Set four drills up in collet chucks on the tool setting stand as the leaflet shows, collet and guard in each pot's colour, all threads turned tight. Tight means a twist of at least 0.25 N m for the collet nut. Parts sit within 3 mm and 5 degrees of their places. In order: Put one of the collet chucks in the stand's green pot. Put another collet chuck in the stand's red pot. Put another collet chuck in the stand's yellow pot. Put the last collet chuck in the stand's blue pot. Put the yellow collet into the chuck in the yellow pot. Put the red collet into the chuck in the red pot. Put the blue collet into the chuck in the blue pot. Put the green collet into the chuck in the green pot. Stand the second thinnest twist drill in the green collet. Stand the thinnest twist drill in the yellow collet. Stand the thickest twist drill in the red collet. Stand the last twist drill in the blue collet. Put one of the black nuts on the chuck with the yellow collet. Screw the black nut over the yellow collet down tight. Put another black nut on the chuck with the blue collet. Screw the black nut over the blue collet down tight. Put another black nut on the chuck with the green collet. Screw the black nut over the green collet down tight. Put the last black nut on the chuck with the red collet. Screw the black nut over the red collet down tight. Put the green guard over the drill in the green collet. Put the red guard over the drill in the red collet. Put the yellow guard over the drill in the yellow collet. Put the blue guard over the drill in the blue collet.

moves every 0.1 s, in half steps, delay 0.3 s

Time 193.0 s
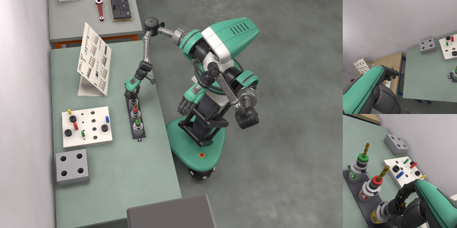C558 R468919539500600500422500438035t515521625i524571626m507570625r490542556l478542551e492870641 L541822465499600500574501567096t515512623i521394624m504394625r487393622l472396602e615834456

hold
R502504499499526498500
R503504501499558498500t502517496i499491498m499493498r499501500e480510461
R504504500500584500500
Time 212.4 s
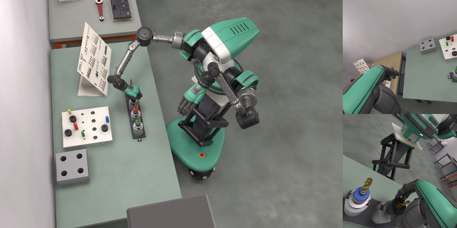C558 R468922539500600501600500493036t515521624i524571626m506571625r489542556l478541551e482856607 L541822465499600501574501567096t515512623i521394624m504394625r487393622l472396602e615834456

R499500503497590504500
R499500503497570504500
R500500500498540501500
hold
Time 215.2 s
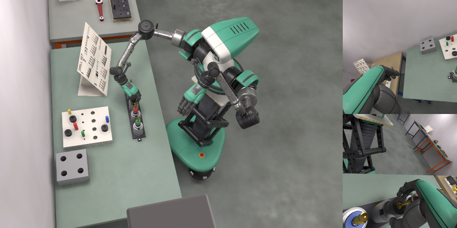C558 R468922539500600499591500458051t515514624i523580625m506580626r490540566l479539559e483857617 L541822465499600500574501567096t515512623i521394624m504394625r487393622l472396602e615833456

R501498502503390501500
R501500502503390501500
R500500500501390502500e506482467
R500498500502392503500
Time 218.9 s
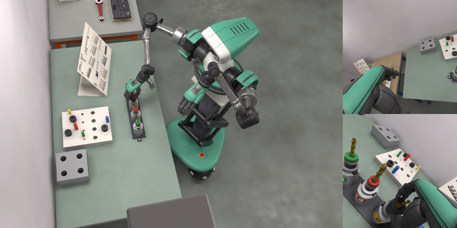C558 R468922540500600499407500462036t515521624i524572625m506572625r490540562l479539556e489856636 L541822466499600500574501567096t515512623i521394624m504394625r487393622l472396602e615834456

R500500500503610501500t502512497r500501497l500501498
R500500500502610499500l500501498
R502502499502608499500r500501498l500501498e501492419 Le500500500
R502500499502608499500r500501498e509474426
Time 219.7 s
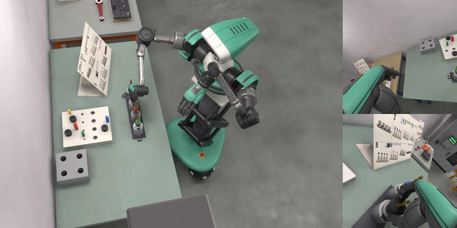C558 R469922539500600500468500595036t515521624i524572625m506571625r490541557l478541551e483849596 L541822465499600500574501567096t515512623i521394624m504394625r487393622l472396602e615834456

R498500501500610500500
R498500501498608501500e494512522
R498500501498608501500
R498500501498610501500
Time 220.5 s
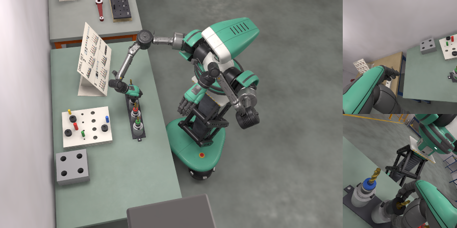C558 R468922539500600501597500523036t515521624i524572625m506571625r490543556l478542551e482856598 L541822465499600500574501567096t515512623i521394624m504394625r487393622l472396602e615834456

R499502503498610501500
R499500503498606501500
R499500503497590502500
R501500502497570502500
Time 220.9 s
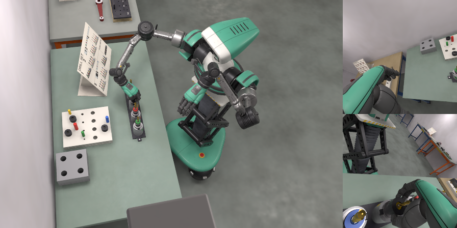C558 R468922539500600501583500444036t515521624i524572625m506571625r490543556l478542551e483858618 L541822465499600501574501567096t515512623i521394624m504394625r487393622l472396602e615834456

R501500502498540501500
hold
hold
hold
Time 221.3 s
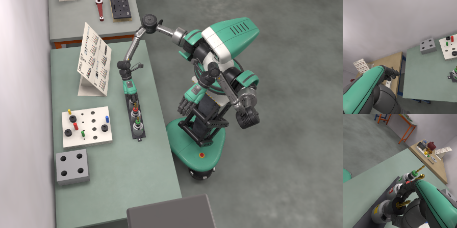C558 R468922539501600500536499407036t515521624i524572625m506571625r490543556l478542551e488859635 L541822465499600501574501567096t515512623i521394624m504394625r487393622l472396602e615834456

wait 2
Rt501506499i500497499m500497499
Rt500499500i500499500m500499500
Ri500501500m500501500
Rt500498500i500502500m500502500
R500500500t500498500i500502500m500502500
Rt500497500i500503500m500503500
Rt500495500i500505500m500506500r500498504l501498502
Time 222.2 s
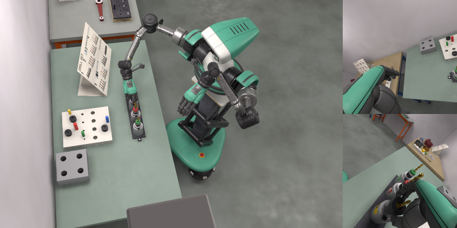C558 R468922539501600500534499406039t515520624i524574625m506573625r490543556l478542551e489859637 L541822465499600500574501567096t515512623i521394624m504394625r487393622l472396602e615834456

Ri500505500l500499503
Rm500504500r500498507l501498505
Rl500499503
R500500500501486502500
R500500500501460502500r500500502l500500502
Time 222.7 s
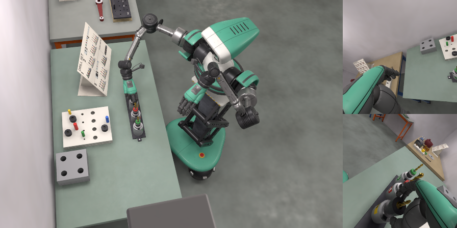C558 R468922539501600500534499406050t515515624i524579625m506579625r490541559l478541553e489859637 L541822465499600500574501567096t515512623i521394624m504394625r487393622l472396602e615834456

R500500500500430500500r500500502e476490445
R500500500500406500500r500500502
R501498497500394500500r500500502l500500502
R503500498502392499500
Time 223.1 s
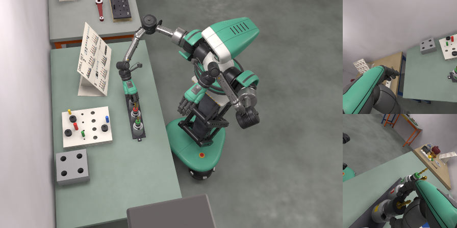C558 R468922539500600500553500415051t515514624i524580625m506580625r490541564l478540557e488859634 L541822466499600500574501567096t515512623i521394624m504394625r487393622l472396602e615834456

R502500499502392499500
R502498499502390499500l501499501
R502498499502390499500e500490410
R502500499503390501500
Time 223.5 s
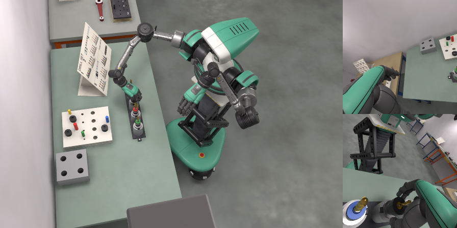C558 R468922539500600499597500477051t515514624i524580625m506580625r490541566l478540559e482858615 L541822465499600500574501567096t515512623i521394624m504394625r487393622l472396602e615834456

R500498500501390502500
R501500502501390502500e508478461
R501498502501390502500e508464470
R501498502502390503500
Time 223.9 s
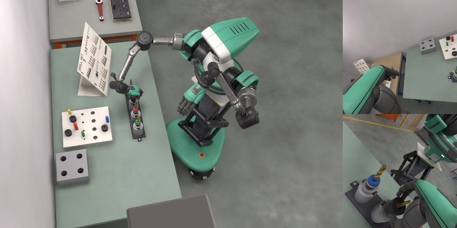C558 R468922539501600499583500556051t515514624i524580625m506580625r490540566l479539560e482857597 L541822465499600500574501567096t515512623i521394624m504394625r487393622l472396602e615833456

R501498502502392503500
R499498503501392502500e503472517
R499498503501390502500
R500498500501390502500
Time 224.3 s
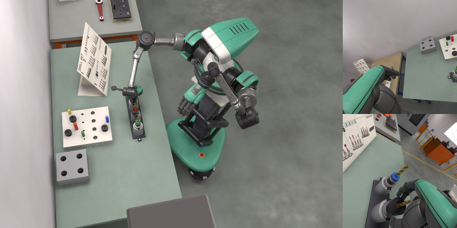C558 R469922539500600499514501599051t515514624i524580625m506580625r490540566l479539560e483851591 L541822465499600500574501567096t515512623i521394624m504394625r487393622l472396602e615834456

R501502502500392500500
R500500500500392500500
R501498502500392500500
R501498502500390500500e507530606
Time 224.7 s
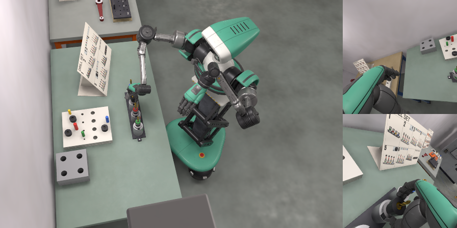C558 R469922539500600500437500577051t515514624i524580625m506580625r490540566l479539560e484846598 L541822465499600500574501567096t515512623i521394624m504394625r487393622l472396602e615833456

R501500502498390501500
R501500502497392499500e526556619
R500498500497402499500
R497500502498420501500
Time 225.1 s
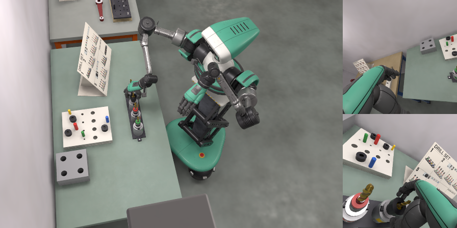C558 R469922539501600501400501505051t515514624i524580625m506580625r490540566l479539560e484847616 L541822465499600501574501567096t515512623i521394624m504394625r487393622l472396602e615833456

R498498501498446501500
R498498501498476501500
hold
R500500500499500498500
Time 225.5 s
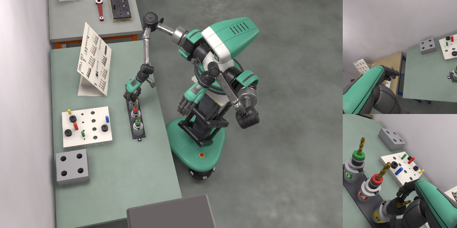C558 R468922540500600501419500442051t515514624i524580625m506580625r490540566l479539560e490857637 L541822466499600500574501567096t515512623i521394624m504394625r487393622l472396602e615833456

Rt500505500i500495500m500495500
hold
Ri500495500m500495500
Rt500504500i500495500m500495500
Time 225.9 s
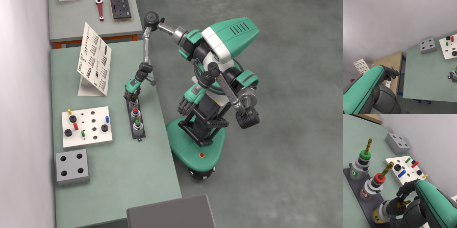C558 R468922539500600500422500437051t515514624i524580625m506580625r490540566l479539560e491858640 L541822465499600500574501567096t515512623i521394624m504394625r487393622l472396602e615833456

Ri500495500m500495500
Rt500503500i500495500m500495500
Rt500500501i500499500m500499500
Rt500505499i499498499m500498499r500500499l500500499
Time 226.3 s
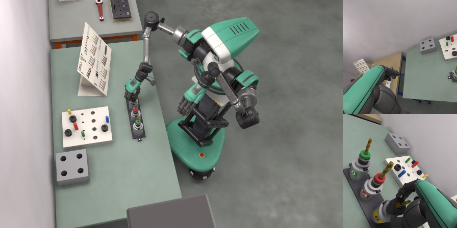C558 R468922539500600500422500437039t515520624i524573625m506573625r490540566l479539560e491858640 L541822465499600500574501567096t515512623i521394624m504394625r487393622l472396602e615833456

Rt501511498i499496499m500496498r500500497l500500497
Rt501513497i499494499m500494498l501500497
R500500500500514500500r500500497
R500500500500542500500t501512498i499492499m500493498r500500497l501501497
R500500500500570500500
R502502499500592500500r500500497
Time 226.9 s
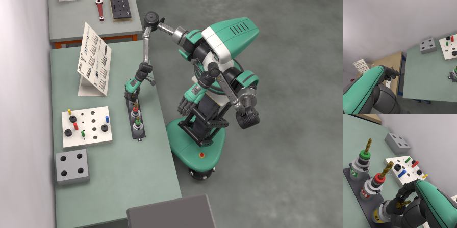C558 R468922539500600500422500437036t515522624i524572625m506572625r490540564l479539557e491858640 L541822465499600500574501567096t515512623i521394624m504394625r487393622l472396602e615833456

R502502499500606500500r500500497l500500498
R500500500502610499500e474478388
R500500500502610499500r499501497l500500498
R502500499503610501500
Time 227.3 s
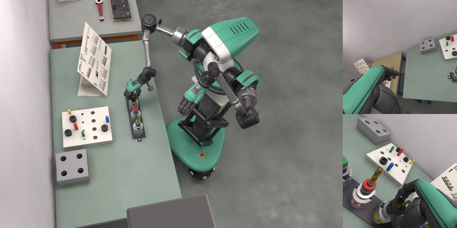C558 R468922539500600499402500480036t515521624i524572626m506571625r491540561l479540555e486855629 L541822465499600500574501567096t515512623i521394624m504394625r487393622l472396602e615833456

R502502499502608499500e497492410 Le500498500
R502502499501608497500r500501499l500501499e507476418
R502500499502610499500e508482433
R502500499502610499500e508494445
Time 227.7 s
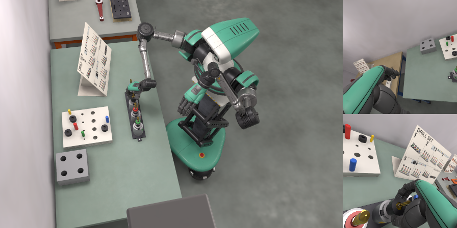C558 R468922539500600499419500559036t514521624i524571626m506571625r490541558l479540552e482853607 L541822465499600500574501567096t515512623i521394624m504394625r487393622l472396602e615834456

R500500500500610500500t502513498r500501499l500501499
R500500500500608500500
R500502500499608498500
R500502500498608501500e494518515
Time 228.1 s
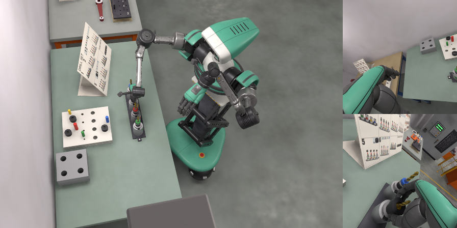C558 R469922539500600500489500599036t515521624i524571626m506571625r490542557l479541551e483849592 L541822465499600500574501567096t515512623i521394624m504394625r487393622l472396602e615834456

R500500500498608501500
R498502501498610501500
R498502501500610500500
R498502501500608500500
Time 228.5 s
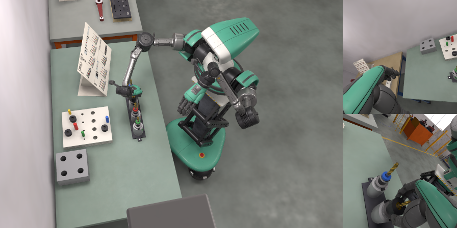C558 R469922539500600500565500576036t515521624i524571626m506571625r490542556l478542551e483854592 L541822466499600500574501567096t515512623i521394624m504394625r487393622l472396602e615834456

R498502501498608501500
R498502501498610501500
R499502503498610501500
R499502503498608501500
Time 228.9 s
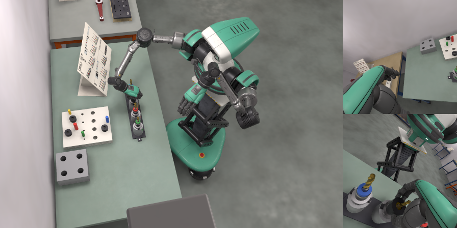C558 R468922539500600501600500503035t515521624i524571626m506571625r490542556l478542551e482856605 L541822465499600500574501567096t515512623i521394624m504394625r487393622l472396602e615833456

R499502503498598501500e529500589 Le498500501
R499502503498582501500
R500502500498554501500
R500500500499524503500
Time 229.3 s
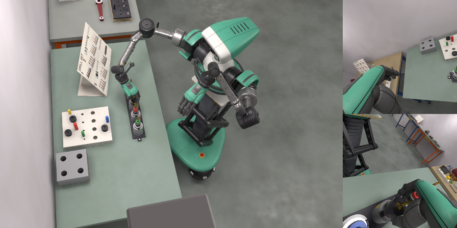C558 R468922539500600501570500428035t515521624i524571626m506571625r490542556l478542551e485857626 L541822465499600501574501567096t515512623i521394624m504394625r487393622l472396602e615833456

R500500500499506503500
hold
hold
Rt501507499i499497500m500497500
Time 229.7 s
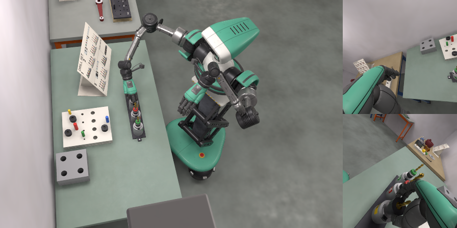C558 R468922539501600500534500406035t515521624i524571626m506571625r490542556l478542551e489858636 L541822466499600500574501567096t515512623i521394624m504394625r487393622l472396602e615834456

Rt499500500i500499500m500499500
Rt500499500i500501500m500501500
Rt500498500i500502500m500502500
Rt500498500i500502500m500502500
Rt500497500i500503500m500503500
Rt500494500i500506500m500506500r500500503l500499503
Rt500495500r500499504
Rt500497500m500504500r500497504l501498506
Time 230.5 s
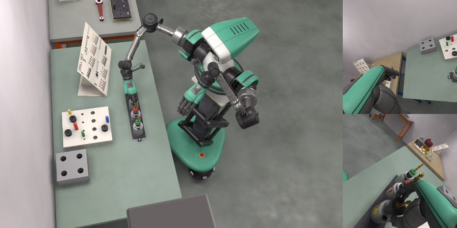C558 R468922539500600500534500406040t515519625i524574626m506573625r490542556l478542551e489858636 L541822465499600500574501567096t515512623i521394624m504394625r487393622l472396602e615834456

Rr500499505l500499503
hold
Rr500500504l500500502
R501500502500484500500
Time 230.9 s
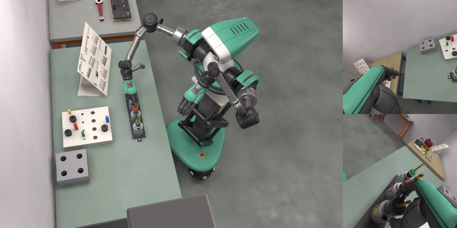C558 R468922539500600500534500406051t514514625i524579626m506579625r490541560l478540554e489858636 L541822465499600500574501567096t515512623i521394624m504394625r487393622l472396602e615834456

R501500502500458500500r500500502
R500500500500432500500l501500502
R499500498500408500500r500500501
R501500497502396499500e471492404
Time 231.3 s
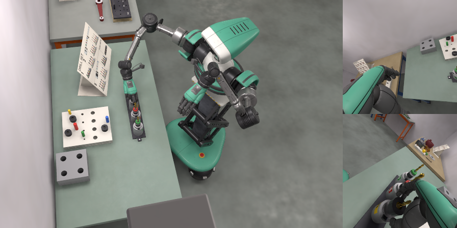C558 R468922539500600500538500408052t514513625i524580626m506580625r490540565l478539557e489858635 L541822466499600500574501567096t515512623i521394624m504394625r487393622l472396602e615834456

R501500497502392499500
R501498497502390499500
R502498499500390500500
R503500501501390502500e499494413
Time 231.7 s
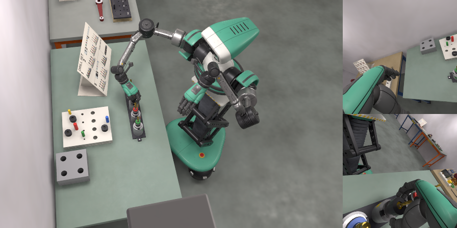C558 R468922539500600500586500449052t514513625i524580626m506580625r490540566l479539559e483857620 L541822466499600500574501567096t515512623i521394624m504394625r487393622l472396602e615834456

R501498502503390501500
R500498500503390501500
R500502500503392501500
R500500500501392502500e506480474
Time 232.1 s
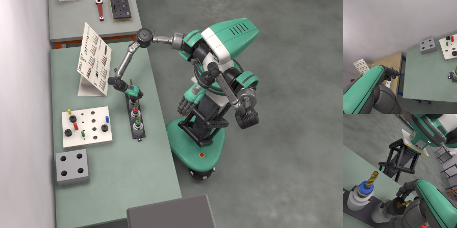C558 R468922539500600499596500529052t514513625i524580626m506580625r490540566l479539559e482857600 L541822465499600500574501567096t515512623i521394624m504394625r487393622l472396602e615834456

R501498502501390502500
R501498502501390502500
R499498503499390503500e502474520
R498498501499390503500
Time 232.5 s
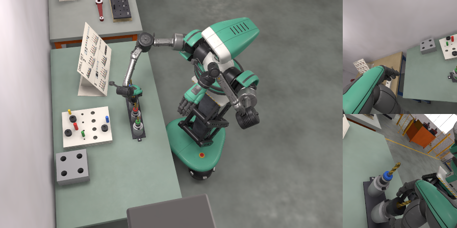C558 R469923539501600499544500590052t514513625i524580626m506580625r490540566l479539559e483854591 L541822465499600500574501567096t515512623i521394624m504394625r487393622l472396602e615834456

R500498500501392502500
R500498500500392500500e502478556
R501500502500392500500
R501500502498392501500
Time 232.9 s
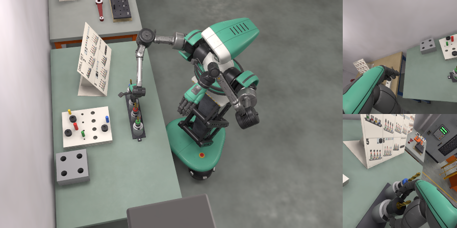C558 R469922539500600500463501593052t514513625i524580626m506580625r490540566l479539559e483849595 L541822465499600500574501567096t515512623i521394624m504394625r487393622l472396602e615834456

R501500502498390501500e508522608
R502500499500390500500e513550617
R501500502500392500500
R497500504497402499500
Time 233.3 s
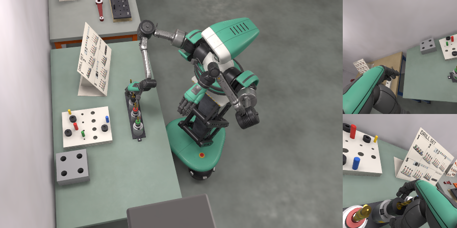C558 R468922539500600500407500536052t514513625i524580626m506580625r490540566l479539559e484846610 L541822465499600500574501567096t515512623i521394624m504394625r487393622l472396602e615834456

R498498501497418499500
R498498501498446501500
R497498499498476501500e508516523
R499500498
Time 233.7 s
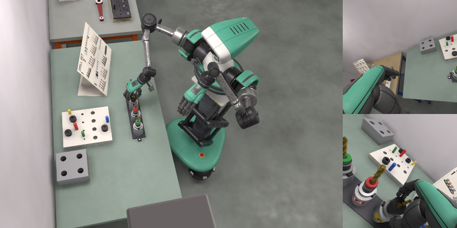C558 R469922540500600501409500458052t514513625i524580626m506580625r490540566l479539559e488855634 L541822466499600500574501567096t515512623i521394624m504394625r487393622l472396602e615834456

hold
hold
R499502503
R499504503t501503500i500497500m500497500
